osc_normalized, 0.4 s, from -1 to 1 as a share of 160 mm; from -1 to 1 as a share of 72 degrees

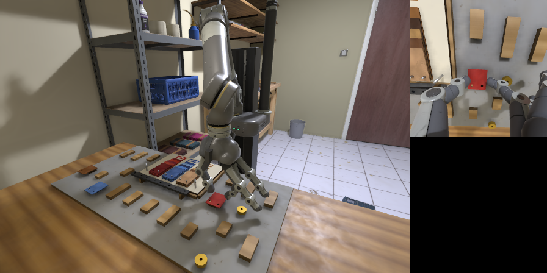R 585 224 56, 0 0 -100, -1 100 0, 35, tips 0 -30 176, 30 125 157, 0 28 178, -30 122 159. Base. Camera 1014 457 408, -79 -51 -35, -53 85 -3

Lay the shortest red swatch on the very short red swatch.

[0.002, 0.002, -0.060, 0.000, 0.000, 0.000, 0.68, 0.000, 0.035, 0.000, 0.000, 0.000, 0.000, 0.000, -0.032, 0.000, 0.000, -0.006, 0.006, 0.000, 0.000, 0.000]
